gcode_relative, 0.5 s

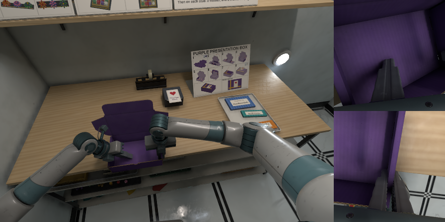R 478 -1 833, 0 0 -100, 8 -100 0, 9. L 493 157 817, 17 -47 -86, -7 -88 47, 0. Base. Camera 129 -4 1576, 65 -5 -76, -7 -100 0

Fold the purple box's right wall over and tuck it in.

T1 G91 G1 X2.1 Y-0.3 Z1.1 A-0.2 B0.0 C0.0 S7.8
T2 G91 G1 X-10.3 Y42.8 Z77.0 A1.0 B-0.4 C-2.0 S0.0
M100 (base) 0.0 -0.2 0.0
